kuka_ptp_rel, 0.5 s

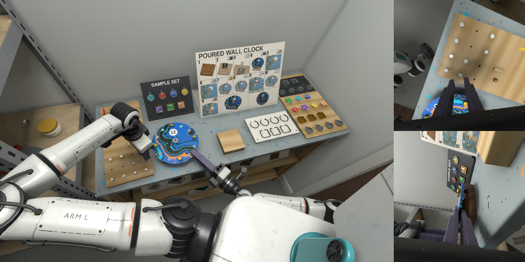R joints 48 0 -104 92 -55 -35 15, 336 309 42, 39 92 0, 0 0 -100, 6. L joints 54 117 -63 126 -80 76 -11, 245 485 67, 0 -1 -100, 39 92 0, 24. Torso joints 347. Base. Camera 23 207 744, 51 16 -85, 36 -93 4

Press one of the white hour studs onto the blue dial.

R: PTP_REL {A1 0.00, A2 -0.02, A3 -0.03, A4 0.05, A5 0.04, A6 -0.06, A7 -0.08}
R: GRIP(0.0)
L: PTP_REL {A1 -0.02, A2 1.21, A3 -1.79, A4 -0.06, A5 -0.25, A6 -1.61, A7 -1.46}
